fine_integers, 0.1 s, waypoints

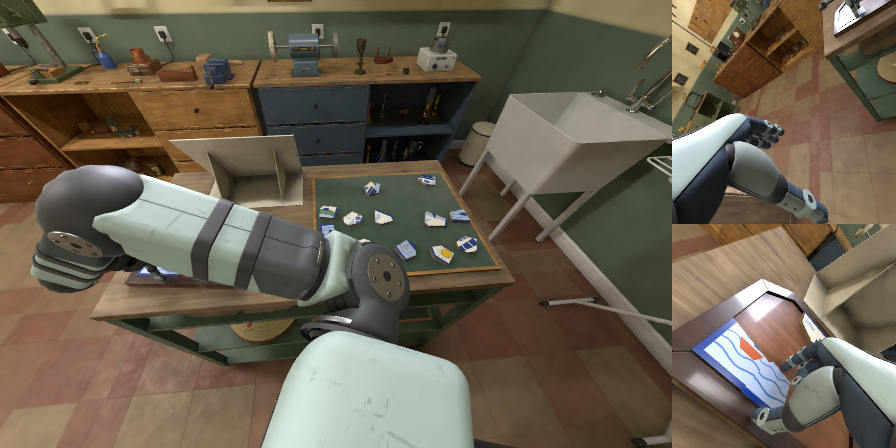R 576 -241 34, 0 10 -100, 16 -98 -9, 35, tips 12 6 104, 12 72 105, 5 37 62, -8 34 55. L 424 377 274, 1 0 -100, -87 50 -1, 81, tips 13 10 103, 18 -89 104, 3 -90 105, -11 -90 102. Base. Head -75 50. Camera 73 -73 567, 17 -62 -77, -96 -26 0
57581,-24093,3375,-30361,-2494,-76,3545,1235,643,10431,1216,7219,10542,540,3676,6221,-821,3378,5507,42377,37722,27426,-15699,27139,-88,8060,1261,1032,10331,1774,-8902,10426,337,-8950,10525,-1055,-9013,10209,0,0,0,-13028,8787

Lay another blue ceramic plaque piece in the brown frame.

57489,-24133,7074,-30355,-2626,-94,3559,1243,656,10434,1213,7198,10542,541,3680,6234,-821,3372,5569,42351,37647,27461,-15732,27112,-30,8060,1261,1029,10332,1774,-8900,10427,337,-8949,10526,-1055,-9013,10209,-1,-1,10,-12946,8779
